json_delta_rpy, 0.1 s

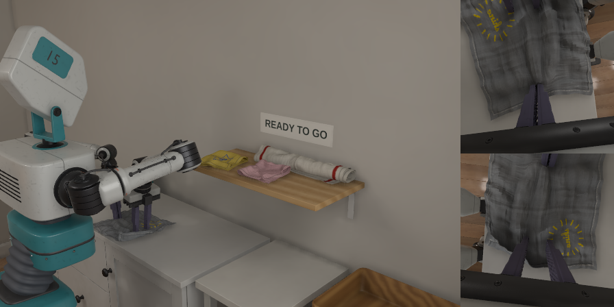R 393 37 60, 1 15 -99, 100 -4 1, 36. L 397 206 55, 0 -15 -99, -100 4 0, 3. Base. Camera -529 -1360 839, 68 68 -29, 71 -71 -1

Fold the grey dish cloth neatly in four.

{"left": {"grip": 0.04}}
